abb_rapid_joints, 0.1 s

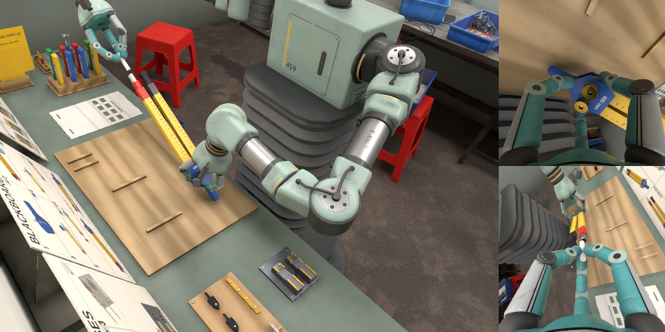R joints 94 69 -82 86 -77 110 -137, 448 -324 1099, -10 75 -65, 51 -53 -68, 4, tips 0 -8 146, 10 6 145, -9 5 146. L joints 66 22 -79 115 -138 97 28, 400 -29 869, -1 -33 -94, 86 -49 16, 51, tips 0 37 146, 18 -12 145, -35 -22 146. Torso joints 363. Base. Camera 855 556 1586, -54 -51 -67, -74 66 10
T_ROB_R: MoveAbsJ [93.8,69.4,-82.3,85.9,-76.8,110.0,-137.0], vmax, fine, tool0;
T_ROB_R: g_MoveTo 3.7;
T_ROB_R: Set_thumb [0.0,-8.2,145.7];
T_ROB_R: Set_index [9.5,5.6,145.4];
T_ROB_R: Set_middle [-8.9,5.1,145.6];
T_ROB_L: MoveAbsJ [66.3,22.0,-78.7,114.5,-137.9,97.1,28.0], vmax, fine, tool0;
T_ROB_L: g_MoveTo 50.7;
T_ROB_L: Set_thumb [0.0,36.9,146.0];
T_ROB_L: Set_index [18.1,-11.6,144.6];
T_ROB_L: Set_middle [-35.3,-21.9,146.0];
Set_torso [363.4];
Set_base [0.0,0.0,0.0];

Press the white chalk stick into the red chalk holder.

T_ROB_R: MoveAbsJ [93.4,69.2,-82.4,85.5,-76.8,109.8,-137.4], vmax, fine, tool0;
T_ROB_R: g_MoveTo 4.2;
T_ROB_R: Set_thumb [0.0,7.6,136.1];
T_ROB_R: Set_index [-10.3,-4.6,132.4];
T_ROB_R: Set_middle [10.8,-5.8,131.5];
T_ROB_L: MoveAbsJ [66.1,22.2,-78.4,114.8,-137.8,96.8,28.0], vmax, fine, tool0;
T_ROB_L: g_MoveTo 35.6;
T_ROB_L: Set_thumb [0.0,25.2,143.0];
T_ROB_L: Set_index [10.5,-12.6,142.7];
T_ROB_L: Set_middle [-18.2,-7.5,140.0];
Set_base [-0.1,0.0,0.0];
